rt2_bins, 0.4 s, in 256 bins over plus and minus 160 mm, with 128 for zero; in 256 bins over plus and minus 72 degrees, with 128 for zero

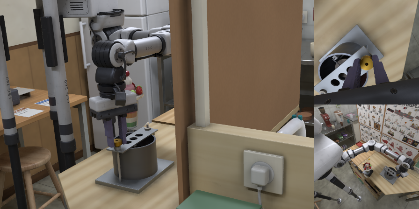R 527 -514 128, 1 0 -100, -58 -82 0, 24. Base. Camera 1065 -1463 551, -39 87 -29, 92 39 -6

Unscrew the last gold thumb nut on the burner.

0 128 128 128 128 128 214 255 128 128 128
